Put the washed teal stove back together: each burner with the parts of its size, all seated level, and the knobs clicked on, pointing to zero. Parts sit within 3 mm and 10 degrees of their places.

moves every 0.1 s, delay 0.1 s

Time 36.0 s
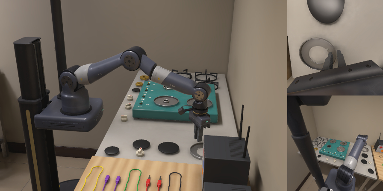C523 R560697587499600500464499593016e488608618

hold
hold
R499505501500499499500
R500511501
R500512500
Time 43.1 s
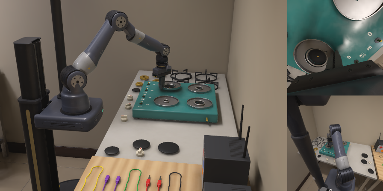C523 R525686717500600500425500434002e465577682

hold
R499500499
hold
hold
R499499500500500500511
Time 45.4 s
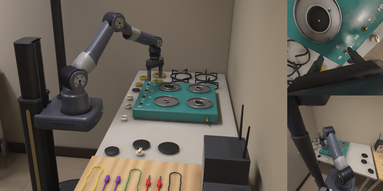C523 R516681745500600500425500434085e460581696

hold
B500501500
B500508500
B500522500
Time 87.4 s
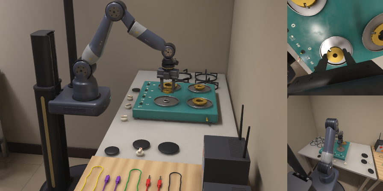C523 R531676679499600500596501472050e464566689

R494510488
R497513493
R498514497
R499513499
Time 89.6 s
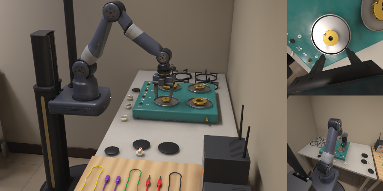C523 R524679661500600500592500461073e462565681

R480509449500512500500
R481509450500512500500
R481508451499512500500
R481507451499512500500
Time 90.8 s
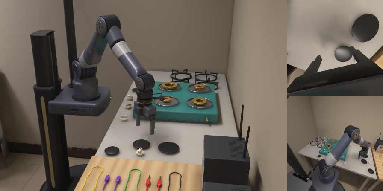C523 R499690595500600501558501419095e457578646

R493517484500504500500
R498511495
hold
hold
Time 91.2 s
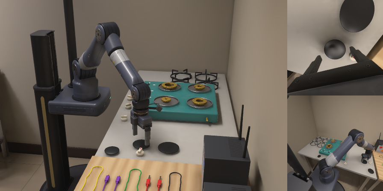C523 R496696586500600501552501415095e457584639

hold
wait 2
R499499502
hold
hold
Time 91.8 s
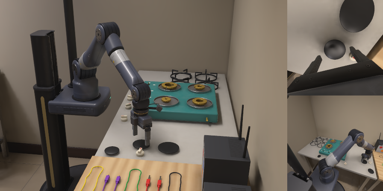C523 R495696586500600501552501415095e457584640

hold
R501506501
R501513501
R501514501
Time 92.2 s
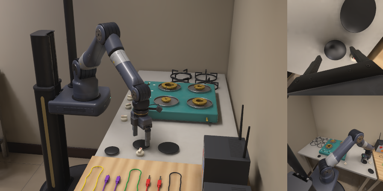C523 R496698587499600501552501415095e458584639

R500510501
R499507501
R499504500
hold
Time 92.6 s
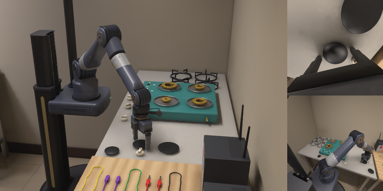C523 R496703587499600501552501415095e459587638

hold
R500499501499500500471
hold
hold
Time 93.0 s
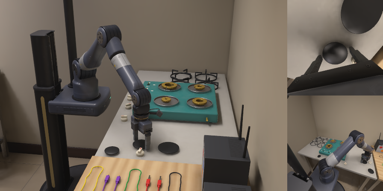C523 R496703587500600500552500415086e459587638

hold
hold
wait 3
R502490504
R507480509500501499500
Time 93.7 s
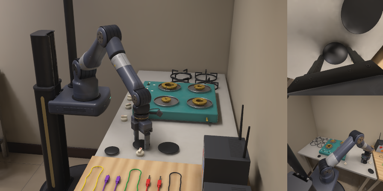C523 R496703587499600500552500415079e459587638

R519477520500504499500
R530480531500506500500
R537482537500507500500
R539484540500507500500
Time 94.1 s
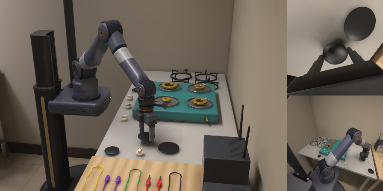C523 R504695595500600500548500412079e461582645

R538485540501507500500
R538485539501507500500
R538485538500507499500
R537486539500507499500
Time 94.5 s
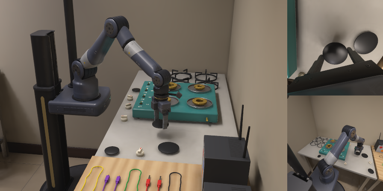C523 R521688612499600500538500407079e468579655

R537486539500507500500
R537486539500507500500
R537486538500507500500
R538486539501507499500
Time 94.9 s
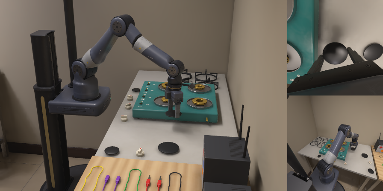C523 R537683628499600499528500404079e474580664

R538487539501507499500
R537488539500507500500
R538489540500507500500
R537493538500507499500
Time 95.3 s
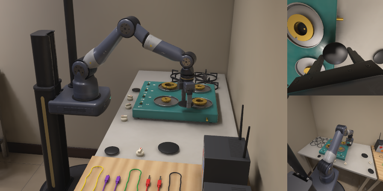C523 R555677645499600500517500401079e482584672

R538496538500507499500
R536497538500507500500
R529498531501506500500
R520498521501504499500
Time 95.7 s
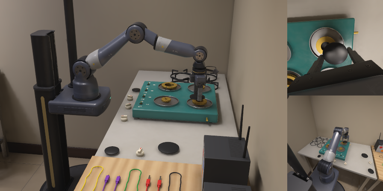C523 R571675662499600499506499400079e492593680

R510498510
hold
R499498499500500500500
hold
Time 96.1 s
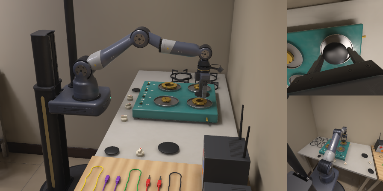C523 R577675668500600500502500400079e496598682

hold
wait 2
R498499499
R498499498
hold
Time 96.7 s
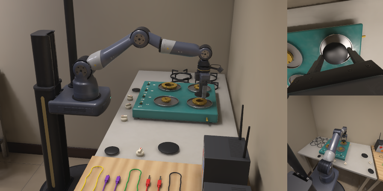C523 R577675668499600500502500400079e496599682

hold
hold
R495502500
R491506500
R491507500
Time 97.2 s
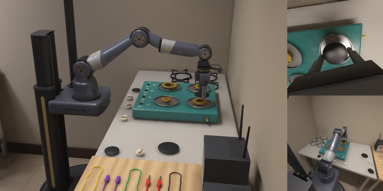C523 R576676668499600500502500400079e495598682

R494507500
R497507499
R499509499
R499510500
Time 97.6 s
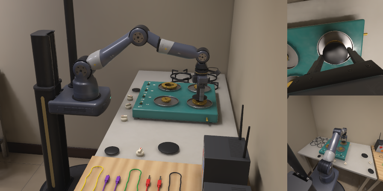C523 R574680668499600500502500400079e494596682

R499509500
R499505500
hold
R499499500
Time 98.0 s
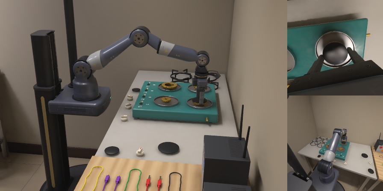C523 R574684667499600500502500400079e495598682

hold
R499500500500500500511
R499499500
hold
hold
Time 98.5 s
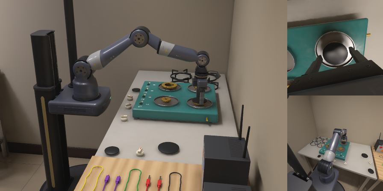C523 R574684668499600500502500400090e495598682

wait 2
R498489497
R495480492
R486480477
R478487461500500500520
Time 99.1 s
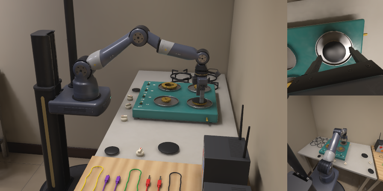C523 R573680666499600500502500400090e494596681

R474493451
R473498451
R473504451
R474509452
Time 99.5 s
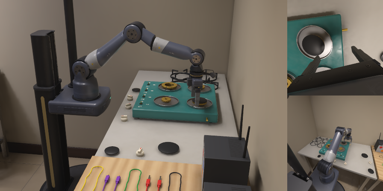C523 R563676647500600500502500400109e487590672

R474512453
R473513453
R474514453
R474514453
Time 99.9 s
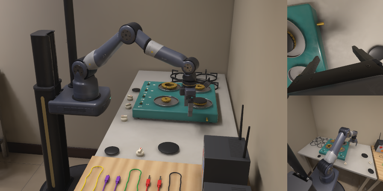C523 R552681626500600500502500400110e483589662

R473514452
R473514452
R474514453
R475514454
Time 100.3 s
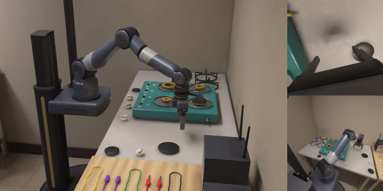C523 R541688605500600501502501400110e479593650

R474514454
R475513456
R480510465
R485507475
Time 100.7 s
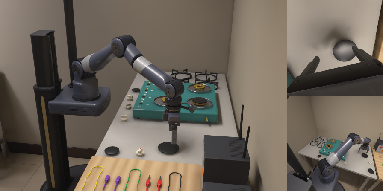C523 R530694585500600501502501400110e475601639

R493503488
R498500497
R499499501
hold
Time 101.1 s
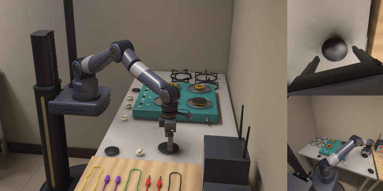C523 R526697578500600500502500400110e473604635

hold
hold
R500499501
R500499502
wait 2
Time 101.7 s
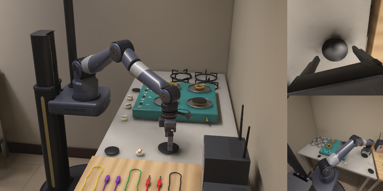C523 R526697579500600500502500400110e473604635

hold
R500505500
R500512500
R500513501
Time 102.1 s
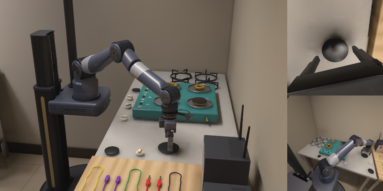C523 R527698578500600500502500400110e474605635

R499510501
R499506501
R499504500
hold
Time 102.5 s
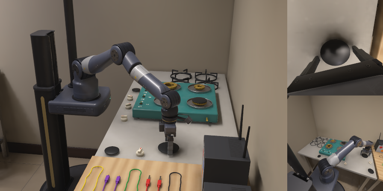C523 R527702579500600500502500400110e474607634

hold
R499499501500500500472
hold
hold
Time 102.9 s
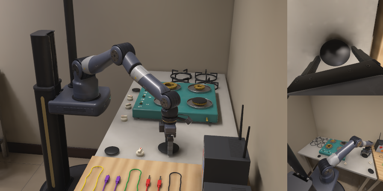C523 R527703579500600500502500400100e474607634

hold
hold
hold
R500489505500500499490
R500479511
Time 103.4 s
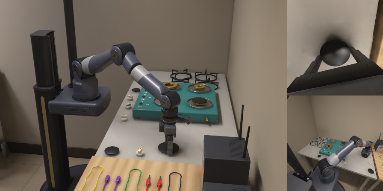C523 R527703579500600500502500400094e474607634

R502474527
R504476544
R505478552
R504481554
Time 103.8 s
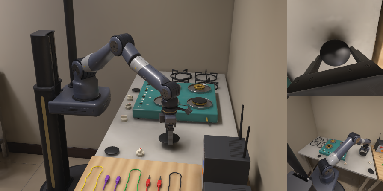C523 R528694590500600500502500400094e473596642

R504483553
R504483553
R504482555
R504483554
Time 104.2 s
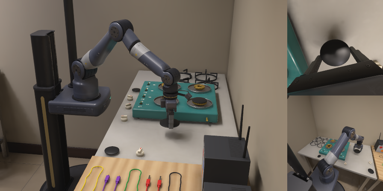C523 R530687613500600500502500400094e472582655

R505483554
R505483554
R504484554
R504486553
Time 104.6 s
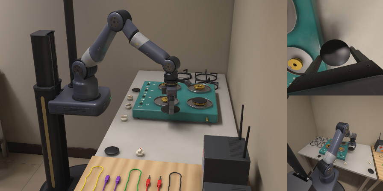C523 R532680637500600500502500400094e469574669

R505490554
R505494556
R504497555
R504498555
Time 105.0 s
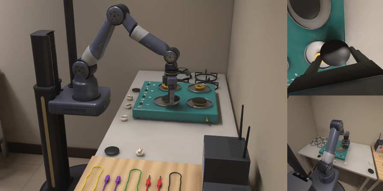C523 R534676661500600500502500400094e467569681

R505498556
R505498555
R504498555
R504498555
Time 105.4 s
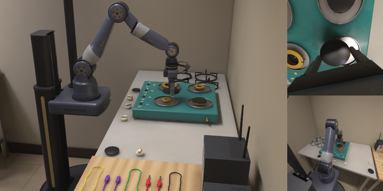C523 R537676685500600499502499400094e468568691

R505498555
R505498554
R504498554
R504498552
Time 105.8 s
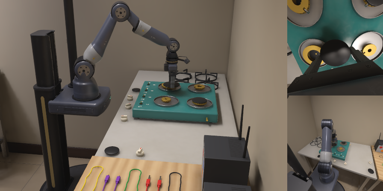C523 R539675709500600499502499400094e469569701

R503498543
R502498530
R501498514
hold
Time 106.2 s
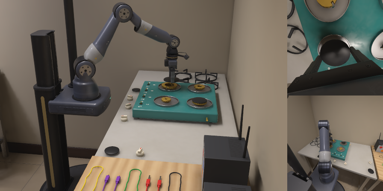C523 R541675728500600499502499400094e471571710

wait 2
R499498499
hold
R499498498
hold
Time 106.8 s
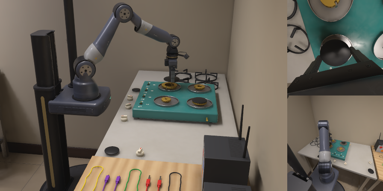C523 R541675729500600500502500400094e471571710

hold
hold
R494502498
R489505497
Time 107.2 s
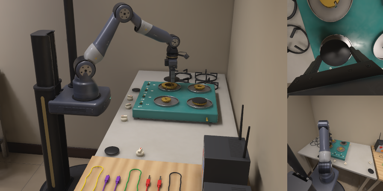C523 R541675729500600500502500400094e471571710

R490506498
R494506499
R497508499
R498509499
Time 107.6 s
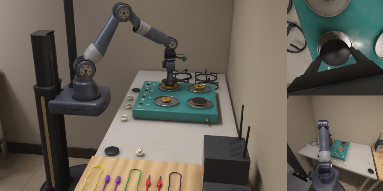C523 R538679728500600500502500400094e470571710

R499510499
R499509499
R499505499
hold
